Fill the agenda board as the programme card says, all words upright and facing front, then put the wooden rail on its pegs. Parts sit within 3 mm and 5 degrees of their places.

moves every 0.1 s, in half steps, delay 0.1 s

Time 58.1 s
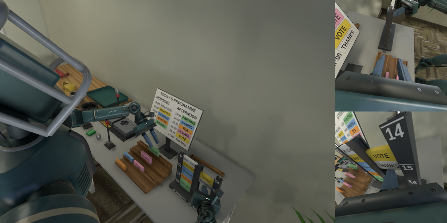C532 R554692393514536592595522478000e489670295 L492678443553567448430499429034e392645451

L459578530
L478560516
L491538507500500498500
L498518500
L500506500
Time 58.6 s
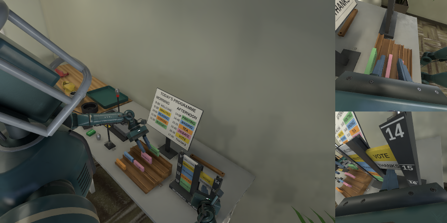C532 R554692393514536592595522477000e489670295 L483695450553566447430499429034e387648448

hold
hold
hold
L500524500
L500546500
L500550498
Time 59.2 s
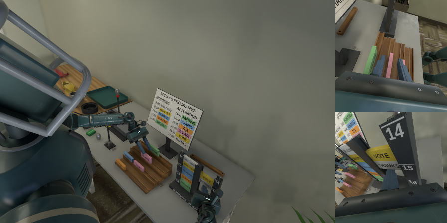C532 R554692393514536592595522477000e489670295 L483698450553566447430499429034e387649447

L500534500
L500518500
hold
hold
L500500500500500500466
hold
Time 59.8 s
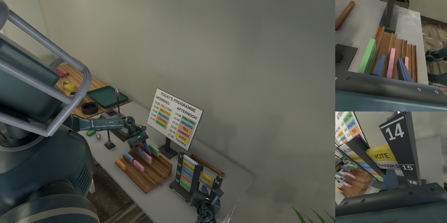C532 R554692393514536592595522477000e489670295 L483704450553566447430499429034e389651445

hold
hold
hold
hold
L500494500
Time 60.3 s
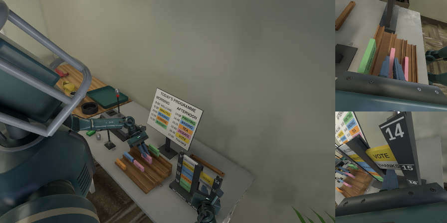C532 R554692393514536592595522477000e489670295 L483704450553566447430499429011e389651445

L502468500
L504438498e487484511
L515412488
L526402477
L541402468
